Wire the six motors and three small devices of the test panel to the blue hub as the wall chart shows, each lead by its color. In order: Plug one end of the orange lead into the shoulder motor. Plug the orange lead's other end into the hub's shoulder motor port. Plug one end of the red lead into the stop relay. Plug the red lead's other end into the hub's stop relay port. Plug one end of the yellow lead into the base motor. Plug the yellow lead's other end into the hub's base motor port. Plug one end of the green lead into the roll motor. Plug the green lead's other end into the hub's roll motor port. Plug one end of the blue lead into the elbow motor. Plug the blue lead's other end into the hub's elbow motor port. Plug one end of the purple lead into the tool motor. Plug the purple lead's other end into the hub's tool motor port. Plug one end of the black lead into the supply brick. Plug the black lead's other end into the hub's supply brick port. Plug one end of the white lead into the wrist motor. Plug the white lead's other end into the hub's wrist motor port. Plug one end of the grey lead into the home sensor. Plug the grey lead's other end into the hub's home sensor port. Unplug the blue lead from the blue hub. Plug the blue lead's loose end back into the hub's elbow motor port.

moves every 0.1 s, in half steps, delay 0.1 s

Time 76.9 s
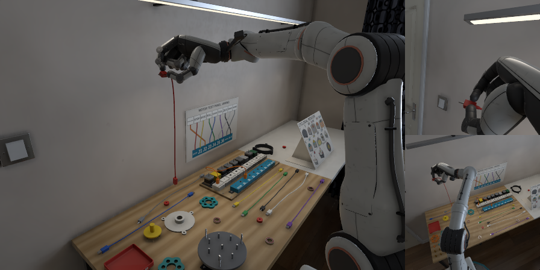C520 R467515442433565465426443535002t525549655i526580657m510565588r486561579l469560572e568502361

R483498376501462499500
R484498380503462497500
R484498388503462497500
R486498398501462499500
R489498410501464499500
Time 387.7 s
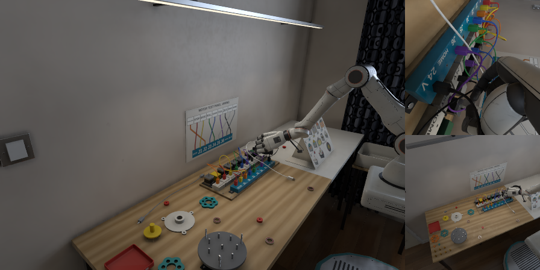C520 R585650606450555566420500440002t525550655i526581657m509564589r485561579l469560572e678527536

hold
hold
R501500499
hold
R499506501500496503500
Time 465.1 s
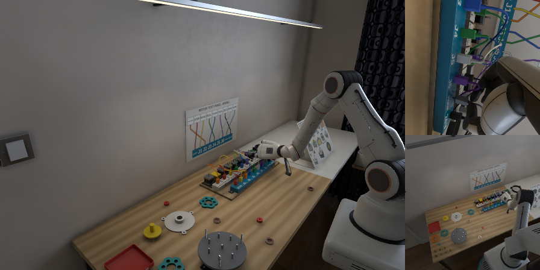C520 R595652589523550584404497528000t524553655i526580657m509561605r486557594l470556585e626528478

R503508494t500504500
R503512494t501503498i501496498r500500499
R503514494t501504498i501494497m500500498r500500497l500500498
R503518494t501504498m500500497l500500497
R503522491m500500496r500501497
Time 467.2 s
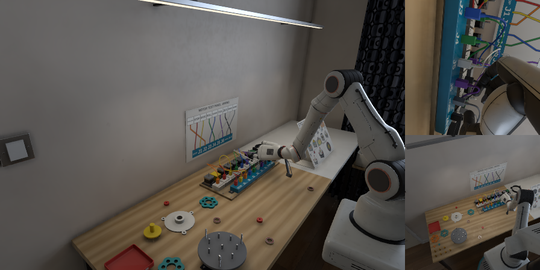C520 R594651585523550584404497528020t524537657i524596656m509562605r486558594l470556584e626526476

R493424429500488500500
R506426428501488501500t500500499
R537430441501492501500
R569436461501498501500
R589440472503504500500
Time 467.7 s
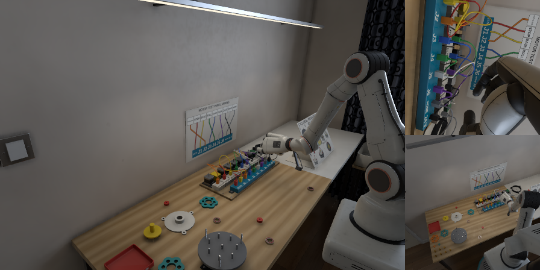C520 R594634569516549586402496520020t524537655i524596656m509562606r486558594l470555584e632510456

R597448474503506500500
R600466474500508500500
R601484476496510499500
R587496479496510496500
R572500483497508497500
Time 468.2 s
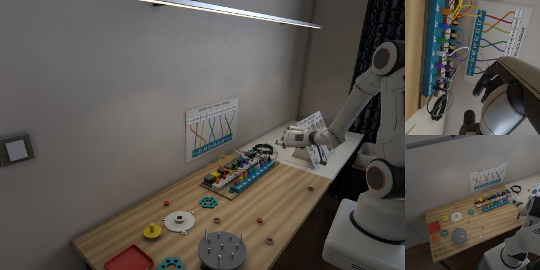C520 R620621560518548586403495523020t524537655i524596656m509562606r486558594l470555584e643503441

R551500488499508499500
R534502491497506500500
R518500495
R507498498499502499500
hold
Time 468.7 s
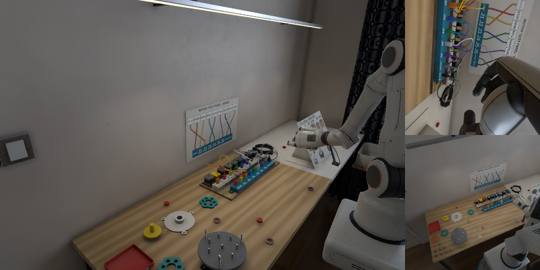C520 R633621557522550584404496528020t524537655i524596656m509562606r486558594l470555584e645502438

hold
R500500500
hold
R489502500500496500500t500505500i500495500
R470506499500488500500
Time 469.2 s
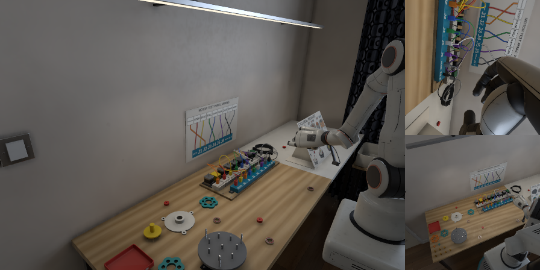C520 R633621557523550584404497528020t524538655i524596656m509562606r486558594l470555584e645502438

R446514501499478499500
R421522501499466499500t500503499i500497499m500500498r499500499l501501499
R405526503499460499500t500498500i500499500m499500500r499500500l501500500
R397528503499456499500t500499499i500497499
R395526505499454499500t501505498i502492497m500500497r500500497l500500498
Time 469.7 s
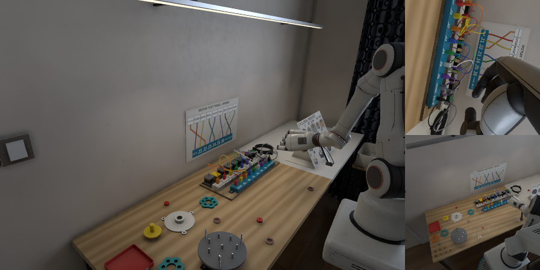C520 R616626558504550586400499506012t524543654i525590656m509561605r486558593l470556584e644504445

R394526503497452500500t500501500i500499500m500501500r500499500l500501500
R393528502497452500500t500500501i499502501r500500501l500500501
R394530503497452500500
R394528503497452500500t500499501m500500501
R395526505497452500500i500501500
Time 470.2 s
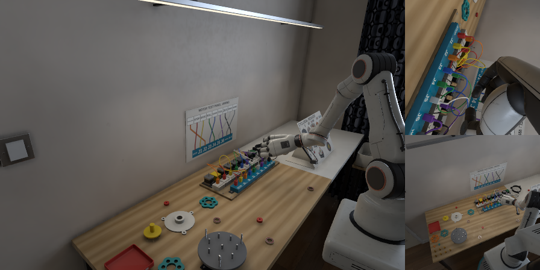C520 R582634559467552578408501460012t524543654i525590656m509562605r486557594l469555585e639512462

R394526503497452500500
R394528503497454500500
R407528507499462501500
R427528515499474501500
R448524519499484501500
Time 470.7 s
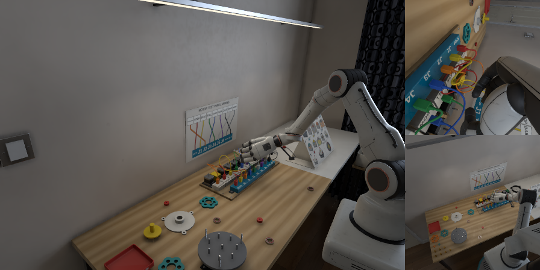C520 R553642560440554559430501428012t524543655i525591656m509562605r486557594l469555585e630526477

R469518517
R486510512
R494504503
hold
hold
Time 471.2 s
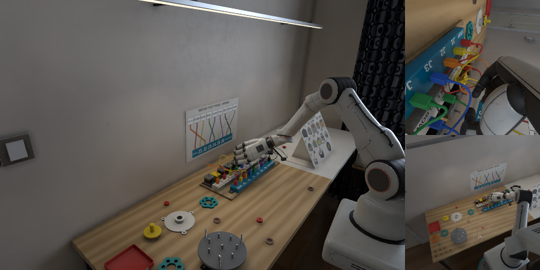C520 R547646563437555556434500425012t524543655i525591656m509562605r486557594l469555585e626534483

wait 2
R499506501
R497514503
R496518501
R497514500
R499508499
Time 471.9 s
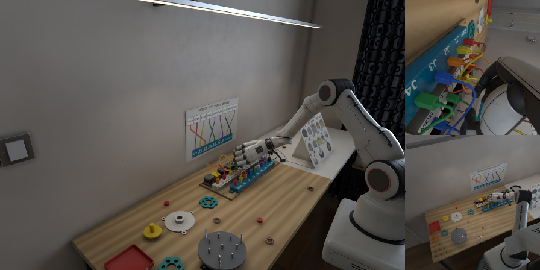C520 R546649564437554556434500425012t524543655i525591656m509562605r486557594l469555585e625536485

hold
hold
hold
R501498499t500506500i500495500
hold
hold
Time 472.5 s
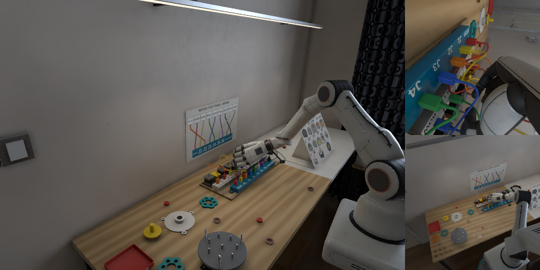C520 R546650564437554556434500425008t524546655i525588657m509562605r486557594l469555585e625537485

Rt501503498i501496498m500500499r500500499l501500499
Rt500499500i500498500m500500501r500500499l501500500
Rt500500499i500497499m500501500l500500499
Rt500505497i501493497m500500497r500501496l500501497
Rt500500501i500500501m500500501r500500501l500500501
Rm500500502
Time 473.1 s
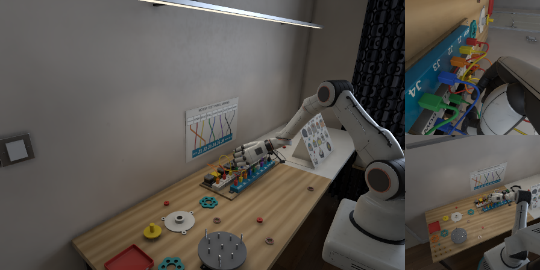C520 R546650564437554556434500425001t525550653i526583655m509562604r486557592l469556583e625537485

Ri499504502l501500502
R501504499
R501512499499502501500
R501516499497502503500
R500512500497504503500
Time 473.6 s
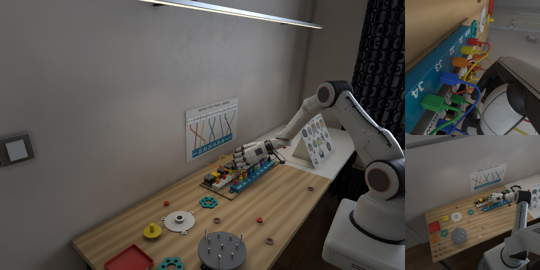C520 R546651564437554556433500425004t525548655i525585657m509562606r486557594l470556585e625538486

R500508500497504503500
hold
R501500499
hold
hold
Rt500507500i501495500
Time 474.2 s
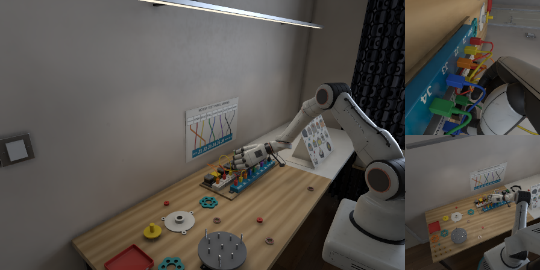C520 R546654565438555556432497427004t525548655i525585657m509562606r486557594l470556585e624540487

R499498499
Ri501495500
R499498499t500504500i500495500
R499500499i500495500
R500504497t500504500i500495500
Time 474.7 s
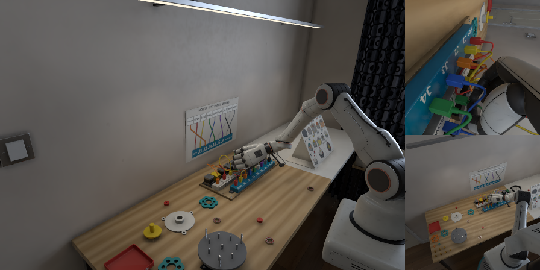C520 R546654565438555556432497427000t524556655i526579657m509562606r486557594l470556585e624540487

R500506497t501503498i501496498r500500499
R500510497t501504497i501495497m500500498r500500497l500500498
R500512497t501504497m500500496r500500496l500500497
R501516496
R501518496m500500497r500501498l500500498
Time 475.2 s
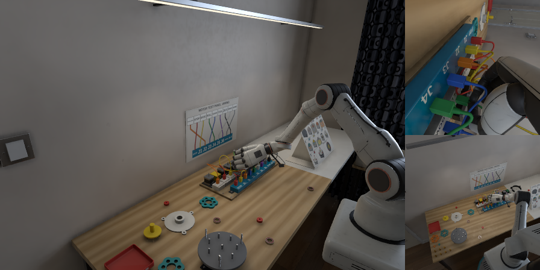C520 R545654565437554556432497427000t524556654i526577657m509562603r486557591l470556582e624541488

R503522494
R504524496
hold
hold
R501512496
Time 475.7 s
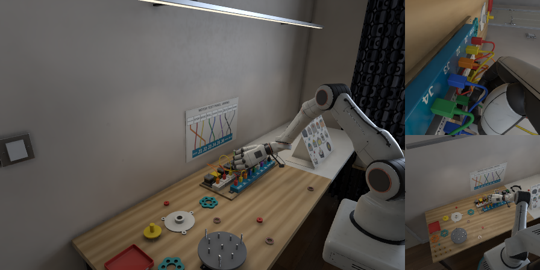C520 R545655565437554556432497427000t524557654i526578656m509562601r486558590l469556581e624541488

R501502496t501499500i500499500m500500501l501500501
R504498496t501492501i499507500m499500503r500499502l501500502
R508494491t501486503i499512500r500500503l500500503
R517486486t500487501i498512500m500500503r500500503
R526474476m500500502r500500502l500500502
